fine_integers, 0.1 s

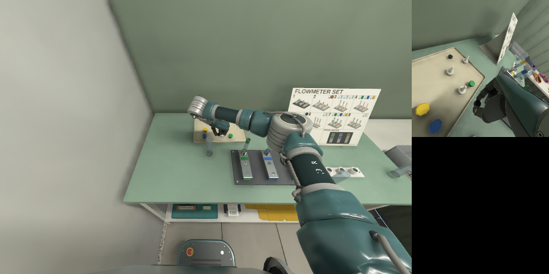R 609 -62 937, 1 0 -100, 22 -97 0, 6, tips 15 31 125, 16 59 126, 7 44 65, -10 41 58, -21 41 53. Base. Camera 132 0 1477, 64 1 -77, 2 -100 0
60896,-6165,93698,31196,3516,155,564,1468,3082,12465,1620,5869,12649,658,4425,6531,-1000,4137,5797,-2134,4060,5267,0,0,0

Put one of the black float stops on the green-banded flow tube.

58250,-9536,97538,31385,1195,2,0,1504,3891,12265,1687,4977,12390,654,4418,6484,-1039,4172,5778,-2095,4078,5250,0,-4,-2
